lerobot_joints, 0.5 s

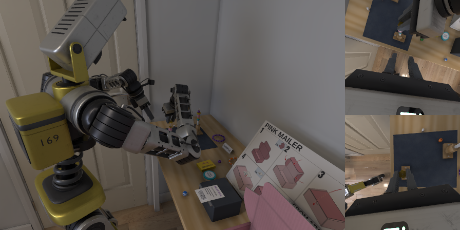R joints 51 8 -45 89 54 -92 160, 489 37 165, 13 45 -88, 96 -28 0, 19. L joints 70 32 -68 131 -120 101 67, 376 59 222, 39 -15 -91, -36 -93 0, 31. Torso joints 449. Base. Camera -157 -646 648, 63 65 -44, 72 -69 0
{"right_j1.pos": 51.1, "right_j2.pos": 8.3, "right_j3.pos": -44.5, "right_j4.pos": 88.6, "right_j5.pos": 54.1, "right_j6.pos": -92.4, "right_j7.pos": 160.4, "right_grip.pos": 17, "left_j1.pos": 69.7, "left_j2.pos": 32.0, "left_j3.pos": -67.6, "left_j4.pos": 131.3, "left_j5.pos": -120.1, "left_j6.pos": 101.0, "left_j7.pos": 67.3, "left_grip.pos": 28, "t1.pos": 449.4, "forward.pos": 0.0, "left.pos": 0.0, "turn_left.pos": 0.0}

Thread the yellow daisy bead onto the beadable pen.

{"right_j1.pos": 50.1, "right_j2.pos": 8.6, "right_j3.pos": -44.8, "right_j4.pos": 88.2, "right_j5.pos": 53.6, "right_j6.pos": -91.3, "right_j7.pos": 159.6, "right_grip.pos": 0, "left_j1.pos": 69.7, "left_j2.pos": 32.0, "left_j3.pos": -67.6, "left_j4.pos": 131.3, "left_j5.pos": -120.1, "left_j6.pos": 101.0, "left_j7.pos": 67.3, "left_grip.pos": 28, "t1.pos": 449.4, "forward.pos": 0.0, "left.pos": 0.0, "turn_left.pos": 0.0}
